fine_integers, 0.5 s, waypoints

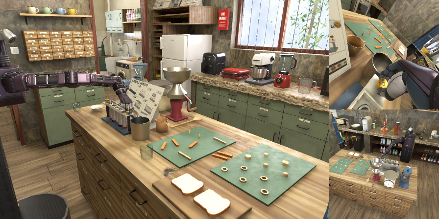R 629 -429 1048, 0 0 -100, 11 -99 0, 18, tips 11 23 104, 21 52 105, 4 56 105, -8 36 47, -18 35 43. Base. Camera 3 -1658 1537, 56 76 -33, 80 -60 -1
62926,-42870,104820,31325,1806,1,1825,1093,2309,10400,2066,5207,10477,369,5581,10490,-838,3637,4685,-1840,3529,4267,0,0,0

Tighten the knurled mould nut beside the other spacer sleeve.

62879,-42945,106819,31258,2785,-20,3748,1149,1301,10437,2049,6375,10503,415,6518,10513,-839,3487,4885,-1790,3379,4467,-4,-1,-1
